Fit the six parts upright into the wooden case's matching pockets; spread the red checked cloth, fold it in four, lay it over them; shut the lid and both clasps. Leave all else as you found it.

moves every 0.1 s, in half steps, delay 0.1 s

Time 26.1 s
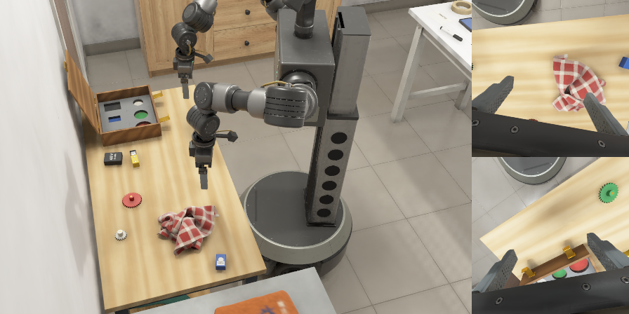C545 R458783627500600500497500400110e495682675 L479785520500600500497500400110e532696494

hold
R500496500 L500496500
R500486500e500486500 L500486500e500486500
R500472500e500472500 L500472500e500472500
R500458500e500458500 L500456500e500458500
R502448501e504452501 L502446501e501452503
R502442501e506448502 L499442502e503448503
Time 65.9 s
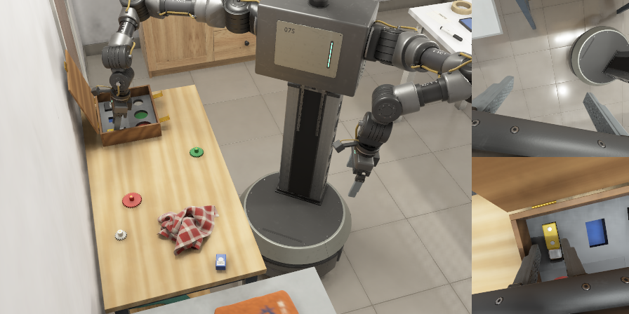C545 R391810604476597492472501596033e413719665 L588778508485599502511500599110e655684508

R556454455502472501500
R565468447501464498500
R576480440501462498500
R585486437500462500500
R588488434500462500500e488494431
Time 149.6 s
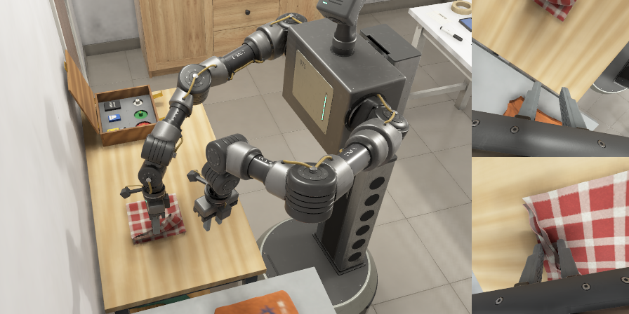C545 R440820491497597476470522593023e471729558 L486777464488599507579505562030e540693422

R495440517501500498500
R484446556507500498500
R477464585513500498500
R475480599516500497500
R473490605518500497500
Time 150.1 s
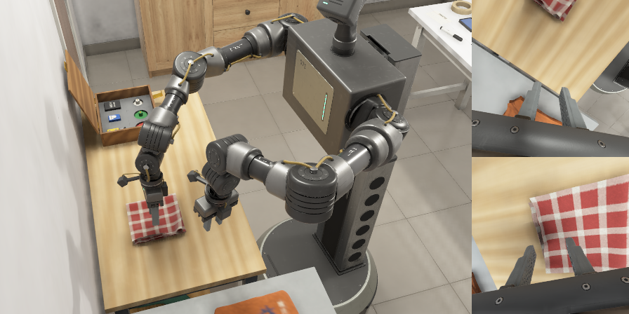C545 R439808497498598478470520593048e466719565 L486777464488599507579505562030e540693422

R472492607518500495500
R472492609520500496500
R476492601518502497500
R484494568511502497500
hold
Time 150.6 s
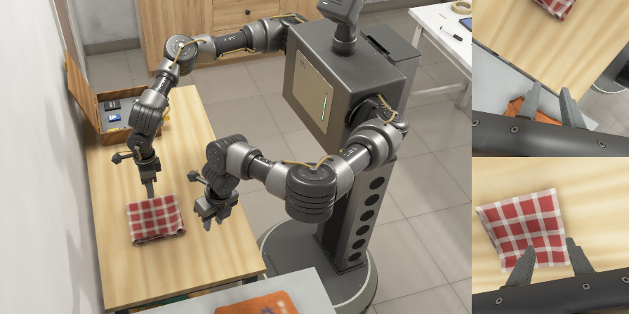C545 R432806523501600493471507595048e459714578 L486777464488599507579505562030e540693422

R499500502
hold
hold
hold
hold
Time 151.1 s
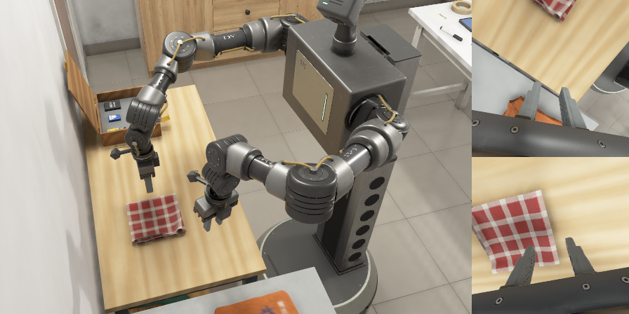C545 R431806526502600495471505596048e458714580 L486777464488599507579505562030e540693422

R503534497500498500500
R504566489
R504584487
R501574490
R501560496497500501500
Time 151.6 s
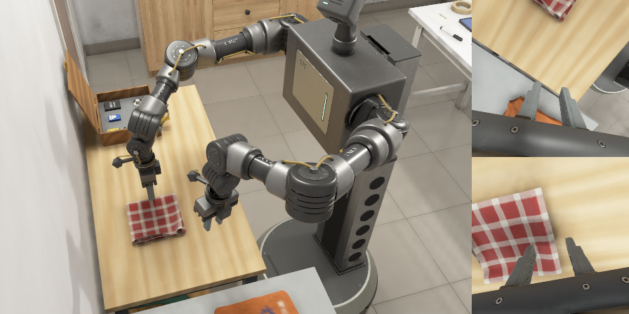C545 R432816525502600495470505595048e459721576 L486777464488599507579505562030e540693422

R502542501
R500522500
R500508500500500500488
hold
R501508498500498500476
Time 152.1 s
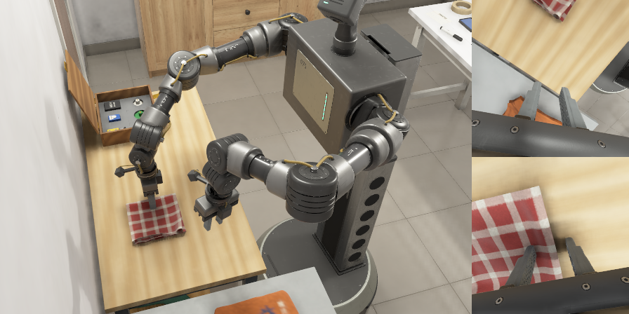C545 R432824524501600494470506595048e461727575 L487776464488599507579506562030e540693422

R501510496
R502510501500500500478
R501510503
R502512501503500499493
R503512499503500499493
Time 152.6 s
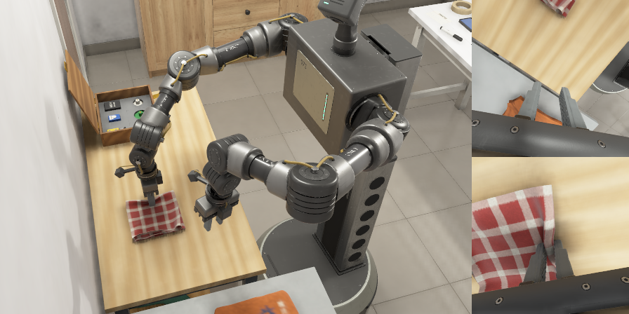C545 R432824523501600493470507595014e461727575 L487777464488599507579506562030e540693422

R504512495501500498494
R503512497500500500494
R503512497500500500495
hold
hold
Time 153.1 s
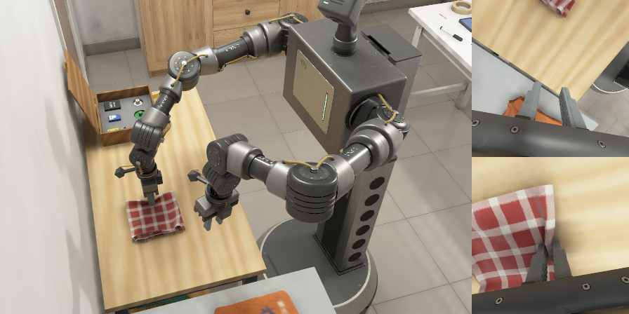C545 R432824523501600494470506595011e461727574 L487777464488599507579506562030e540693422

R503510499
R503508499
R503506499
R503504499
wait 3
R503496499
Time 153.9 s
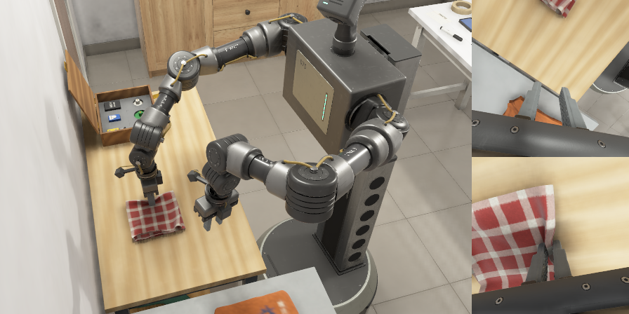C545 R432824523501600494470506595010e461727574 L487777464488599507579505562030e540693422

R503486499
hold
R500492500
hold
hold
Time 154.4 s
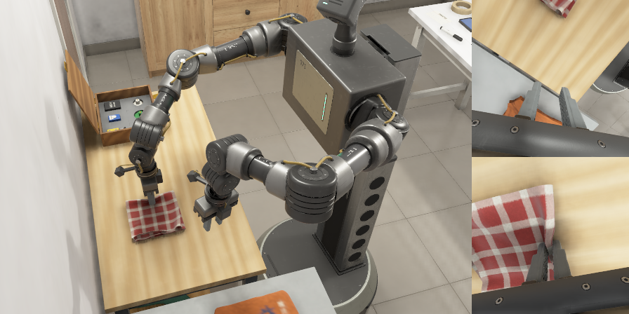C545 R433822523501600494470506595010e461726575 L486777464488599507579505562030e540693422

hold
R498470506
R493444517
R476436549499500502500
R464452581497500503500
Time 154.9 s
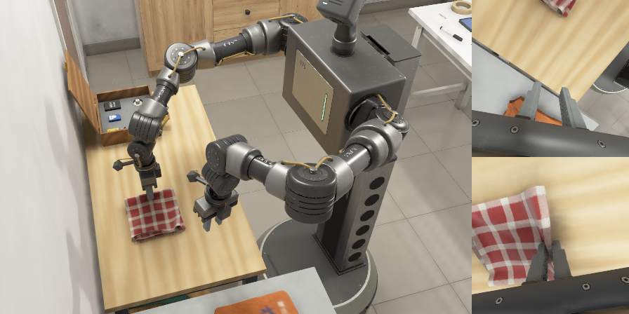C545 R432815525501600494470506595010e459722577 L486777464488599507579505562030e540693422

R451466602494502506500e464460612
R449472606494502506500
R450476610494502504500
R451476608494502504500
R455478607494502504500
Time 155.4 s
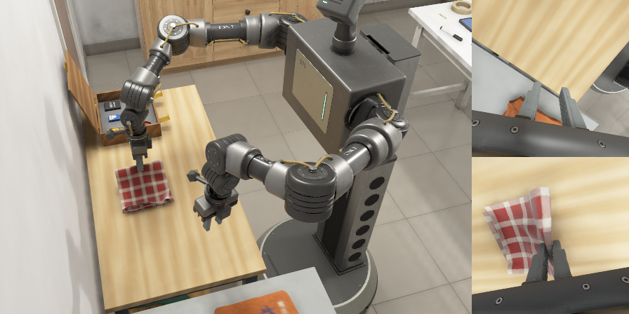C545 R420807550496599490471509595010e452713602 L486777464488599507579505562030e540693422

R456476610494500504500
R462480612493500502500
R466480613492500499500
R470482612490500497500
R470482612490498497500e518488588
